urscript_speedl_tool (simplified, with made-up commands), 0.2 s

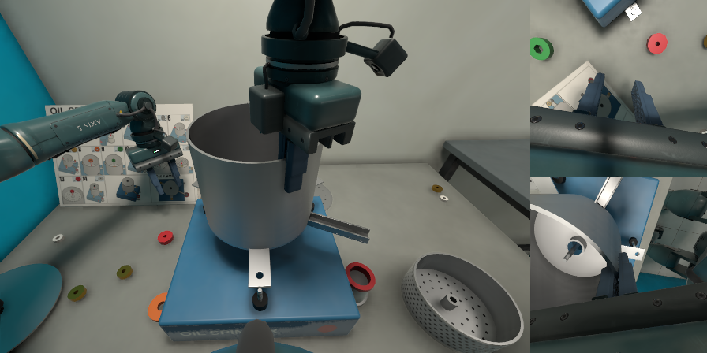R 32 169 210, 0 100 0, 43 0 -90, 3. L -257 372 436, 11 99 -13, -75 0 -66, 38. Base. Head -2 38. Camera 485, 0 62 79, 100 0 0

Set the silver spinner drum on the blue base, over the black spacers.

right: speedl(in_tool([0.001, 0.002, 0.039, 0.00, 0.01, 0.02]), a=5)
right: rq_move(255)
left: speedl(in_tool([0.000, 0.000, 0.000, 0.00, 0.00, 0.00]), a=5)
left: rq_move(166)
set_base([0.000, 0.000, 0.00])
set_head([0.00, 0.00])
